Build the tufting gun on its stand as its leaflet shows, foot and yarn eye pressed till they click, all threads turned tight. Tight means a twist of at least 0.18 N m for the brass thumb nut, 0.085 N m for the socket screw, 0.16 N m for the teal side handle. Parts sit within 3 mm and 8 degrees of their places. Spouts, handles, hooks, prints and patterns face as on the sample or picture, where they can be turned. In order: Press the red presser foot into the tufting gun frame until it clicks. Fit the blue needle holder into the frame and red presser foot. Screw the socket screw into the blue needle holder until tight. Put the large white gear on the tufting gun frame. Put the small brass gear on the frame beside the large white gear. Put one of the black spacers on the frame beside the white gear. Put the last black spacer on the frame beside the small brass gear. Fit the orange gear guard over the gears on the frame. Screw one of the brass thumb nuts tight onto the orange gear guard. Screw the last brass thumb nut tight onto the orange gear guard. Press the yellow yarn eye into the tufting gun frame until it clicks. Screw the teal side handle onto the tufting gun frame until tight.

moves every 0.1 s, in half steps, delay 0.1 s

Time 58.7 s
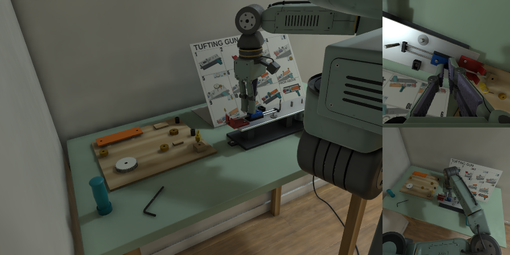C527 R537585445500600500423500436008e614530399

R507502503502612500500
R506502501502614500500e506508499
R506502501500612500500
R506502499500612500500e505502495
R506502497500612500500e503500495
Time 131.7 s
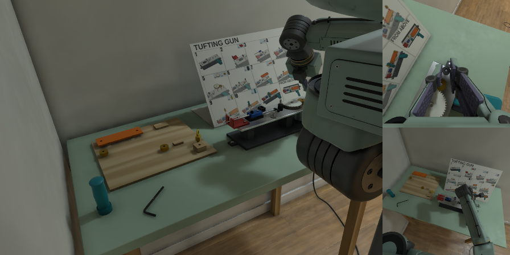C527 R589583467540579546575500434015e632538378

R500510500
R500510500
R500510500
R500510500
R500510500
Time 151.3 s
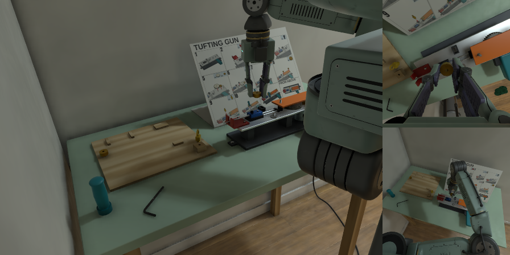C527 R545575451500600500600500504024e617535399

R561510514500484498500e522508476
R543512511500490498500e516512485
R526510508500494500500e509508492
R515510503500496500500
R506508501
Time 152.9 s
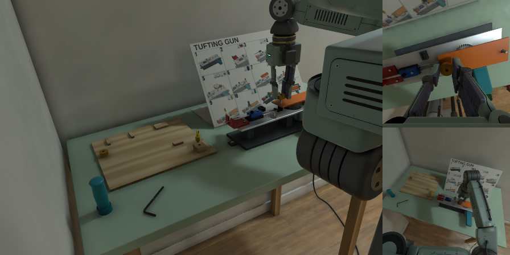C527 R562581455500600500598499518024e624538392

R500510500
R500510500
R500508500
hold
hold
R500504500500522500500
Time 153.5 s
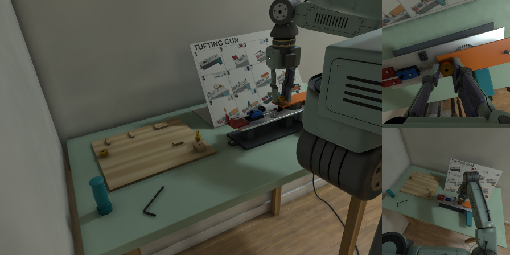C527 R562583455500600500598499518024e624539392

R500504500500550502500e501488494
R500504500500580502500
R500504500500600500500e498474490
R500504498498612500500e496466489
R500504498498614502500
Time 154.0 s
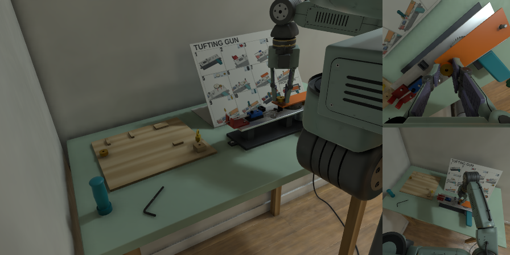C527 R562583455500600500595500468024e624535390

R500504498500614500500e494466489
R500504498500614500500e497484494
R500504498498614500500
R500504498498612500500e500496498
R500504498500612500500e502508502
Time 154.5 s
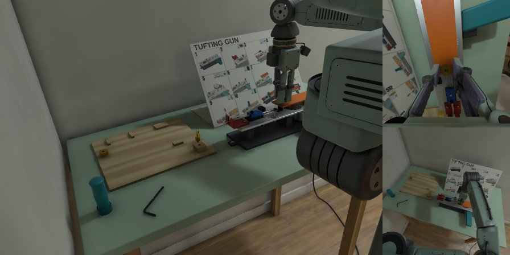C527 R563583455500600500521500402024e623529388

R498504498498616500500
R498504498498614500500e500500500
R498502498500612500500
R498502498500614502500e500496498
R498502500500616502500e502508502
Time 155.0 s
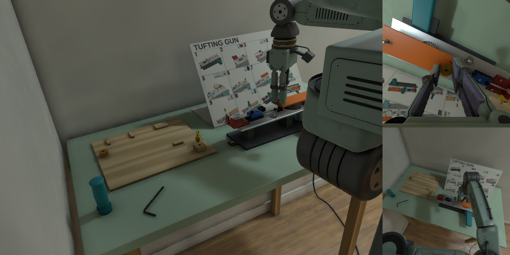C527 R563583455500600500428500430024e623528388

R498502500500616500500
R498500500500614500500e502508502
R498500500500614502500
R498500500500616502500e500504502
R498500500500614500500e500500500
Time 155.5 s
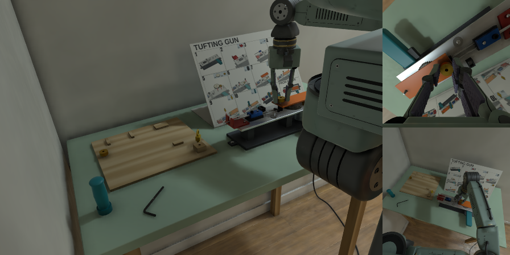C527 R563583455500600500403500525024e623529388

R498498500500614500500
R498498500500614500500e500504502
R498498500500612500500
R498498500500614500500e502502500
R500498500500610500500e500500500
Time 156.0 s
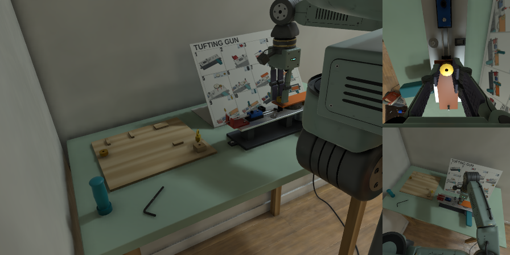C527 R563583455500600500471500596024e623529388

R500498500500588500500
R500500500500566500510
R500500500500540500509
R500498500500520500500
hold
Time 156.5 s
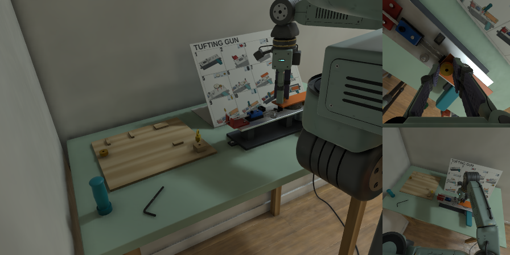C527 R562583455500600500541500591030e623528388

hold
hold
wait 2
R500504500500478500500
R500506500500450500500e505514503
R500504500500420500500
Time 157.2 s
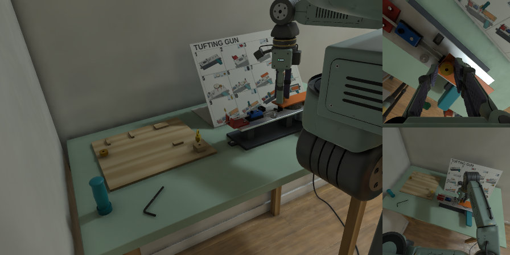C527 R563583455500600500539500592033e623528388

R500500500500400500500
R500500500500390500500e506534511
R500502500500388500500
R500500500500388500500e502526510
R500500500500390500500
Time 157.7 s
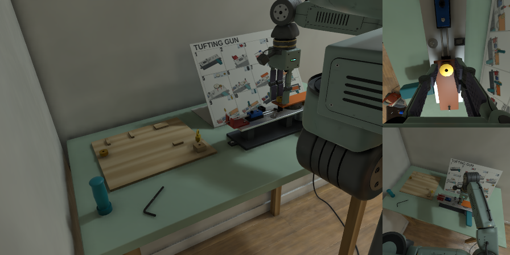C527 R563583455500600500454500589033e624536390

R500500500502388500500e501518506
R500500500500388500500e500494498
R500500500500388500500e500494498
R500500500500388500500e500506502
R500502500500386500500e500494498
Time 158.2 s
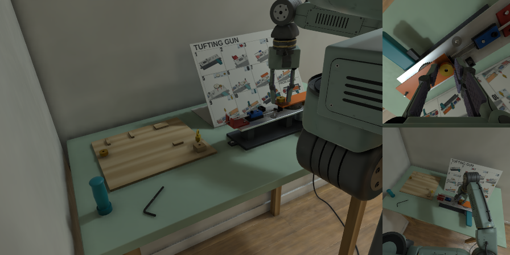C527 R563583455500600500400500509033e624539391

R500500502500388500500
R500498500500388500500e500506502
R500500500500390500500e500494498
R500500500502388500500e500494498
R500500500500386500500
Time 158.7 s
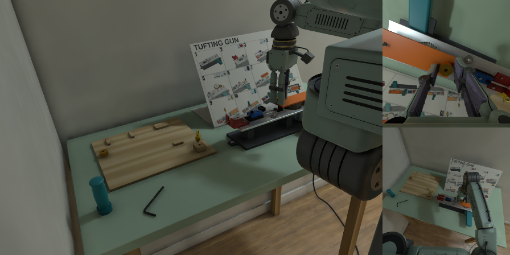C527 R563583455500600500440500420033e624539391

R500502500500388500500e500500500
R500502502500388500500e499488496
R500498500500386500500
R498500500500388500500e500500500
R500500500500388500500e501492496
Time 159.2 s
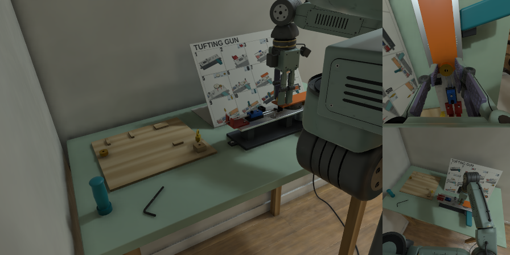C527 R563583455500600500538500407033e624540392

R502498498500388500500e502504500
R500500500500388502500e502500498
R500502500500388500500e500494498
R500500500502388500500e500506502
R498500500500392500500
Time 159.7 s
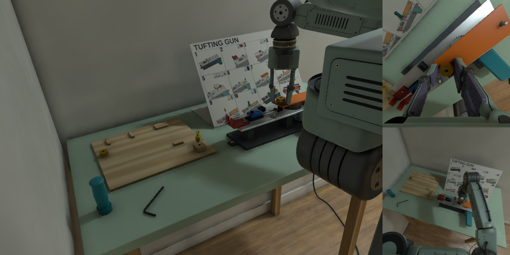C527 R563583455500600500599500483033e624539391

R500500500500412500500e501522506
R500500500500436500467
R500500500500460500500
R500500500500480500500
R500500500500494500500
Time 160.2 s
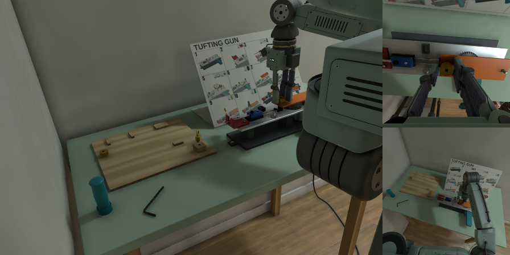C527 R562583455500600500586500552027e624544393

hold
hold
hold
hold
R500500500500522500500e501490496
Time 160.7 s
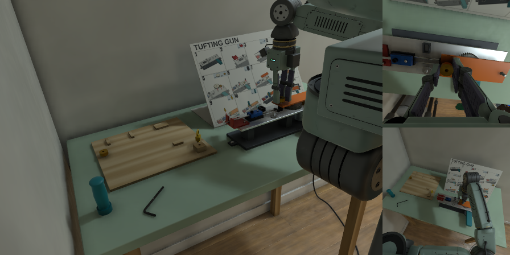C527 R562583455500600500584500554024e625544393

R500500500500550500500
R500500500500580500500e499480494
R500500500500602500500
R500500500500610500500e498470490
R500500500500610500500
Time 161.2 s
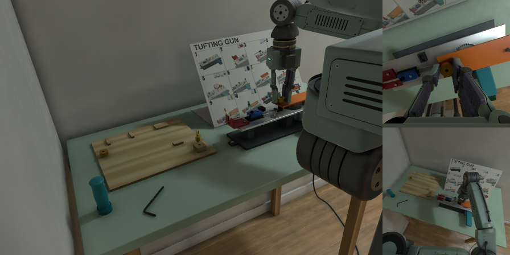C527 R562583455500600500600500504024e625540392

R500500500500612500500e496466491
R500500500500612500500
R500500500500614500500e494466489
R500500498498614500500e492462489
R500500498500612500500e497482494
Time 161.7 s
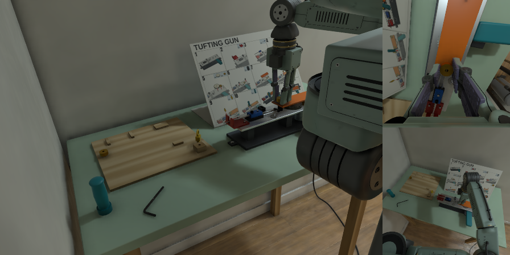C527 R563583455500600500555500417024e624532389

R500500498500612500500
R500500498498614500500
R500500498500616500500e500506502
R500500498500612500500
R498500498498614502500e500506502
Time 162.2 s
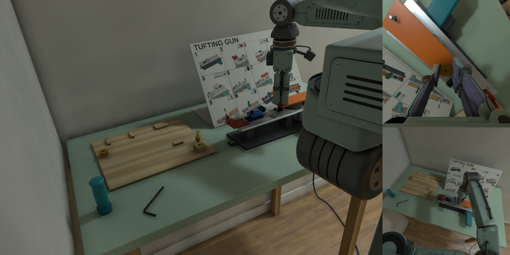C527 R563583455500600500458501409024e623529388

R498500498500614500500e500500500
R498500500500612500500
R498500500500612502500e502508502
R498500500500614502500
R498500500500614502500e503510504
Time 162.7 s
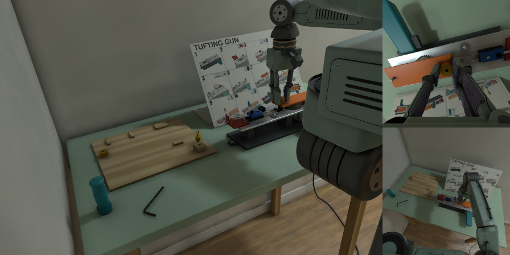C527 R563583455500600500401500490024e623529388

R498500500500612502500
R498500500500614502500
R498500500500612500500e500502500
R498500500500614500500
R498500500500614502500e502510502
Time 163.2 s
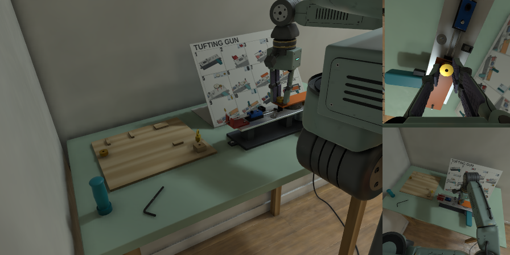C527 R563584455500600500439500579024e623528388

R498500500500614500500
R498500500500612500500
R500500500500590500500
R500500500500568500510
R500500500500540500509
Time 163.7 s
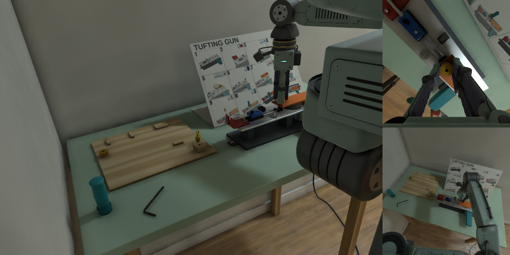C527 R563584455500600500531500595024e622526387

R500500500500520500500
hold
hold
hold
hold
R500500500500476500500
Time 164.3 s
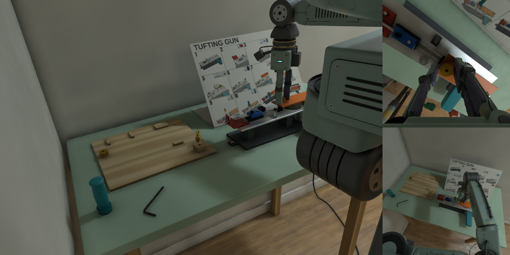C527 R562584455500600500549500587033e622525387

R500500500500450500500
R500500500500420500500e507522507
R500500500500400500500
R500498500500390500500e508532509
R500502500500390500500
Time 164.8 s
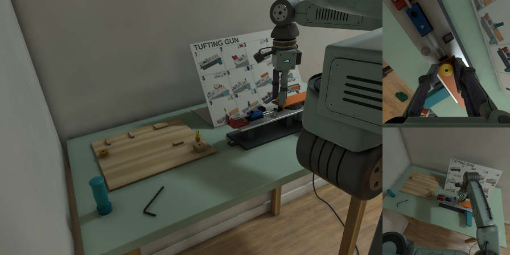C527 R562583455500600500498500600033e623530388

R500500500500386500500e506532509
R500500500500386500500
R500500500500388500500e502528510
R500502502500388500500
R500500502500388500500e500498500
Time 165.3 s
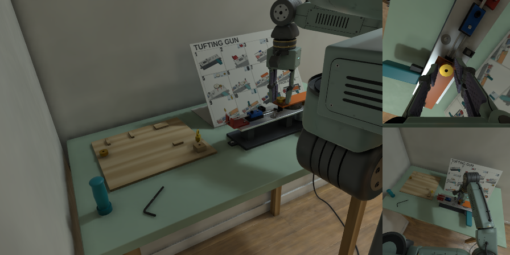C527 R563583455500600500414500551033e625539391

R500500500500388500500e500492498
R502498500502388500500e500500500
R500500500500386500500e500496498
R500500500500386500500e500494498
R500500500500386500500e499506504
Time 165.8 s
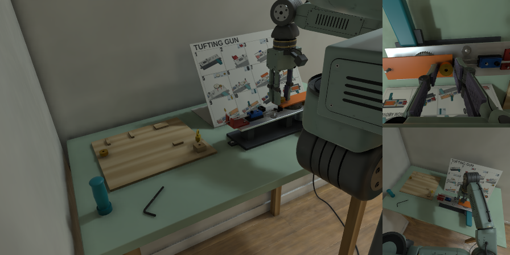C527 R563583455500600500412500453033e624539391

R500500500500386500500e500498500
R500502500500388500500e500494498
R500500500500388500500
R498500500500386500500e502500498
R498500502500386500500e500492498
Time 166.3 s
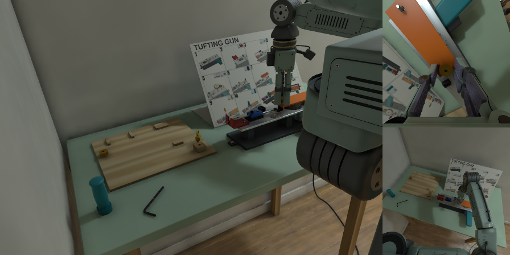C527 R563583455500600500494500400033e624540392

R500500500502386500500e500506502
R500500500500388502500e502506500
R500500500500388500500e501494496
R500498500500386500500e500500500
R500500498500386500500e500500500
